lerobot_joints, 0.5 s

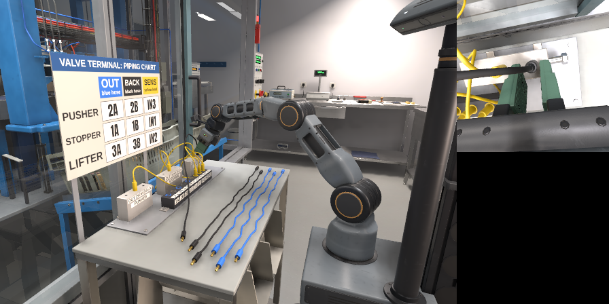R joints 22 37 64 15 52 -30, 669 -208 101, 51 2 -86, 2 -100 0, 19. Torso joints 298. Base. Camera 139 861 408, 34 -90 -26, -93 -36 1
{"j1.pos": 22.4, "j2.pos": 37.1, "j3.pos": 63.5, "j4.pos": 15.3, "j5.pos": 52.1, "j6.pos": -30.1, "grip.pos": 21, "t1.pos": 297.5, "forward.pos": 0.0, "left.pos": 0.0, "turn_left.pos": 0.0}

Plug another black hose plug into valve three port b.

{"j1.pos": 22.4, "j2.pos": 26.3, "j3.pos": 71.1, "j4.pos": 11.2, "j5.pos": 58.4, "j6.pos": -25.2, "grip.pos": 21, "t1.pos": 297.5, "forward.pos": 0.0, "left.pos": 0.0, "turn_left.pos": 0.0}
